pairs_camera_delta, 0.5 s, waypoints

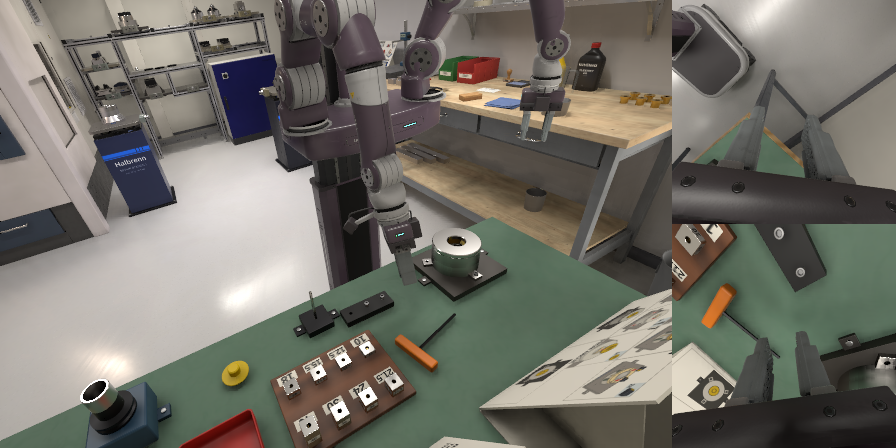R 149 106 689, 28 92 27, 0 -28 96, 26. L 554 -250 926, 11 83 55, 91 14 -40, 40. Base. Camera 1420, -12 -83 -54

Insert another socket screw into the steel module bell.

R: position x=-93 y=+26 z=+10 rotation rx=+18.4 ry=+5.0 rz=+12.2 | L: position x=+0 y=+0 z=+0 | base forward=+0 left=+0 turn_left=+0.0
